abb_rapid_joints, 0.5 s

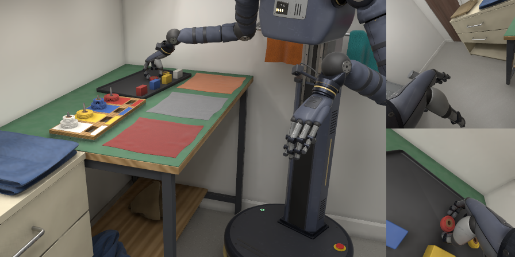R joints -43 25 59 89 32 -51 29, 98 -728 20, 0 0 -100, 28 -96 0, 45, tips 15 17 124, 23 77 125, 6 77 125, -10 40 66, -21 39 59. L joints -3 29 -2 124 21 -81 17, 454 287 114, 0 0 -100, -100 0 0, 96, tips 15 12 123, 21 -106 124, 4 -106 125, -13 -107 122, -28 -104 102. Torso joints 776. Base. Camera 1400 845 596, -65 -66 -38, -71 70 0
T_ROB_R: MoveAbsJ [-43.4,25.0,59.3,89.3,31.8,-50.5,28.5], vmax, fine, tool0;
T_ROB_R: g_MoveTo 44.9;
T_ROB_R: Set_thumb [14.8,16.7,124.4];
T_ROB_R: Set_index [23.5,76.5,125.1];
T_ROB_R: Set_middle [6.1,76.6,125.2];
T_ROB_R: Set_ring [-9.9,40.0,65.9];
T_ROB_R: Set_little [-21.3,38.7,59.5];
T_ROB_L: MoveAbsJ [-2.9,29.2,-1.5,124.2,21.2,-80.7,17.3], vmax, fine, tool0;
T_ROB_L: g_MoveTo 96.0;
T_ROB_L: Set_thumb [15.0,12.0,123.1];
T_ROB_L: Set_index [21.1,-105.7,124.2];
T_ROB_L: Set_middle [4.0,-106.2,125.3];
T_ROB_L: Set_ring [-12.6,-106.9,121.5];
T_ROB_L: Set_little [-28.2,-104.4,102.2];
Set_torso [776.4];
Set_base [0.0,0.0,0.0];

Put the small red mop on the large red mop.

T_ROB_R: g_MoveTo 20.2;
T_ROB_R: Set_thumb [14.9,23.5,124.4];
T_ROB_R: Set_index [23.5,70.6,125.2];
T_ROB_R: Set_middle [6.1,67.7,125.2];
T_ROB_R: Set_ring [-9.9,39.9,65.9];
T_ROB_R: Set_little [-20.9,38.7,59.5];
Set_base [0.0,-0.1,0.0];
